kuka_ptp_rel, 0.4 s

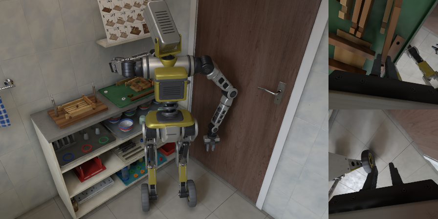R joints 16 45 -112 70 0 -23 106, 80 -331 466, 0 0 -100, 0 -100 0, 30. L joints 70 23 -77 99 73 -98 29, 420 53 898, 0 0 -100, -69 -73 0, 11. Torso joints 412. Base. Camera -1273 161 1743, 83 -9 -55, -11 -99 0

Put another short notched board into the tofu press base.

R: PTP_REL {A1 -0.03, A2 -0.07, A3 0.01, A4 -0.15, A5 -0.01, A6 0.09, A7 0.02}
L: PTP_REL {A1 0.81, A2 15.22, A3 4.70, A4 14.90, A5 6.14, A6 -3.40, A7 8.76}
L: GRIP(0.0)
